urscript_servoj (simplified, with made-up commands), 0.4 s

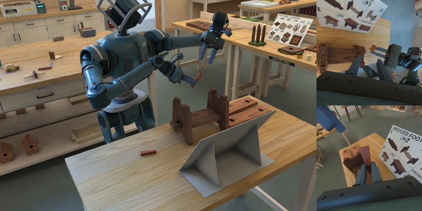R joints 81 31 -72 118 -122 57 -143, 469 55 1193, 49 68 -55, 81 -59 -1, 14. L joints 91 46 -57 94 113 -92 32, 472 146 1283, 8 -59 -80, -41 -75 51, 45. Torso joints 492. Base. Camera 1246 -897 1726, -65 60 -47, 70 72 -4
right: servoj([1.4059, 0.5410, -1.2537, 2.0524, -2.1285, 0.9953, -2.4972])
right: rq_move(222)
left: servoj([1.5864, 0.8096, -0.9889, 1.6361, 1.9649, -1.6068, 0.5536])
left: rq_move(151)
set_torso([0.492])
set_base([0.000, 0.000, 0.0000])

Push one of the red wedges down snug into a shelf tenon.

right: servoj([1.3419, 0.5359, -1.2771, 2.0728, -2.2532, 0.9369, -2.4688])
right: rq_move(255)
left: servoj([1.5258, 0.8242, -0.9772, 1.6748, 1.9446, -1.5481, 0.4619])
